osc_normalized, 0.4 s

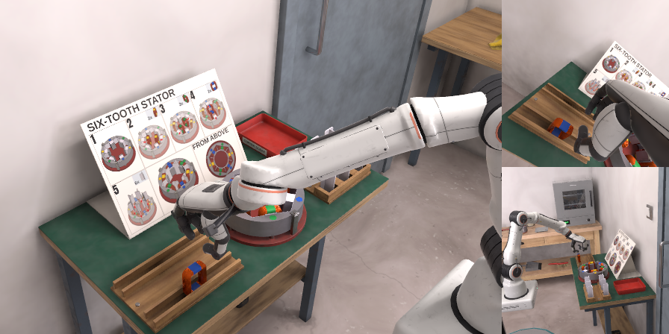R 554 414 104, 5 1 -100, 100 7 5, 16, tips 24 40 155, 24 93 157, 9 62 105, -14 57 93, -30 56 84. Base. Camera -103 924 961, 56 -56 -61, -68 -73 4

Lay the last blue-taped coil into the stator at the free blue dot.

[-0.095, 0.146, -0.001, 0.000, -0.009, -0.073, 0.76, 0.000, 0.000, 0.000, 0.000, 0.000, 0.000, 0.000, 0.000, 0.000, 0.000, 0.000, 0.000, 0.000, 0.000, 0.000, 0.000, 0.000, 0.000]
